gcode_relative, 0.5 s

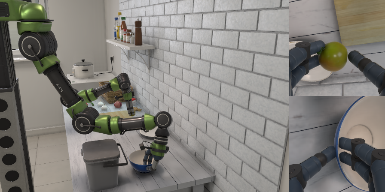R 492 -430 61, -25 40 -88, 12 92 38, 0, tips 0 -8 144, 12 9 147, -12 9 147. L 578 131 123, 17 -8 -98, 28 96 -3, 34, tips 0 25 145, 12 -24 146, -12 -28 147. Camera 145 -1403 692, 31 91 -28, 95 -33 -1

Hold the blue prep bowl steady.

T1 G91 G1 X2.1 Y3.5 Z0.0 A0.0 B0.0 C0.0 S0.0
T2 G91 G1 X-6.1 Y-134.4 Z6.2 A-0.9 B-4.2 C-25.7 S18.7
